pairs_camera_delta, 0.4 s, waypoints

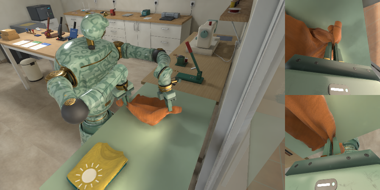R -92 42 923, 12 72 68, -74 52 -42, 6. L 144 71 866, 22 84 49, 31 41 -86, 7. Base. Camera 1492, -4 -80 -59

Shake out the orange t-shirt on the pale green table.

R: position x=+18 y=-56 z=+0 rotation rx=+4.1 ry=+1.6 rz=-3.2 grip=-1 | L: position x=+20 y=-42 z=-18 rotation rx=-0.3 ry=+10.8 rz=+0.7 grip=-1 | base forward=+0 left=+0 turn_left=+0.0
